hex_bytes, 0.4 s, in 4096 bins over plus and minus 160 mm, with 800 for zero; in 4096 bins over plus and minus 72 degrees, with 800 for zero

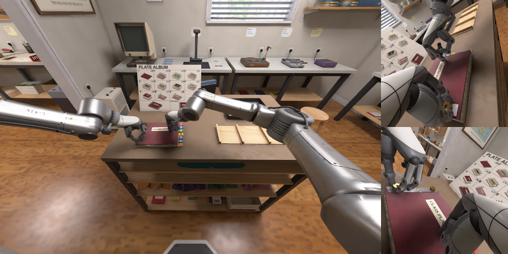R -107 474 497, -19 98 0, -63 -12 76, 0, tips 22 48 87, 18 54 135, 7 47 80, -11 44 72. L -258 466 435, 0 100 0, -75 0 -66, 11, tips 16 -35 134, 27 -61 136, 6 -63 135, -11 -45 61. Base. Head 0 42. Camera 517, 0 67 74, 100 0 0

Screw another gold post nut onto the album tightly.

7F97F97FD800800800FFF8008008008008008008008008008008008007FA7F57FA8057F996AFFF7FF81B8027FB7EA8018017EB7FF8007EA7FE800800800800800
